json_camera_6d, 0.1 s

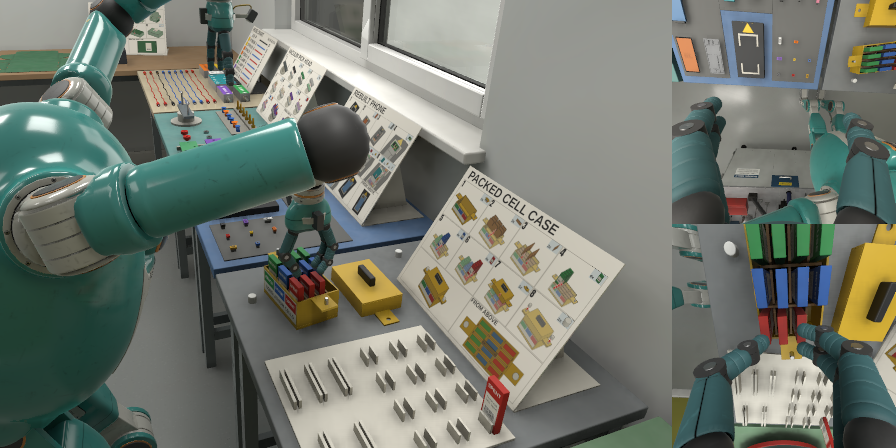R -54 82 1081, -2 88 47, 85 -23 47, 29, tips 0 -25 146, 12 22 147, -12 22 147. L -253 -341 1251, -4 89 46, 38 44 -81, 126, tips 0 75 145, 12 -74 147, -12 -74 147. Base. Camera 696, 5 -88 -46
{"right": {"position": [-0.054, 0.082, 1.081], "rotation": [-0.526, -0.414, 0.743, 0.850, -0.232, 0.473], "gripper": 0.029, "thumb": [0.000, -0.025, 0.146], "index": [0.012, 0.022, 0.147], "middle": [-0.012, 0.022, 0.147]}, "left": {"position": [-0.253, -0.341, 1.251], "rotation": [0.924, -0.139, 0.356, 0.380, 0.441, -0.813], "gripper": 0.126, "thumb": [0.000, 0.075, 0.145], "index": [0.012, -0.074, 0.147], "middle": [-0.012, -0.074, 0.147]}, "base": [0.000, 0.000, 0.000]}

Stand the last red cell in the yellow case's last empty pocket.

{"right": {"position": [-0.039, 0.087, 1.070], "rotation": [-0.527, -0.414, 0.743, 0.850, -0.232, 0.473], "gripper": 0.040, "thumb": [0.000, -0.029, 0.145], "index": [0.012, 0.028, 0.147], "middle": [-0.012, 0.028, 0.147]}, "left": {"position": [-0.253, -0.341, 1.250], "rotation": [0.924, -0.139, 0.356, 0.380, 0.441, -0.813], "gripper": 0.126, "thumb": [0.000, 0.075, 0.145], "index": [0.012, -0.074, 0.147], "middle": [-0.012, -0.074, 0.147]}, "base": [0.000, 0.000, 0.000]}
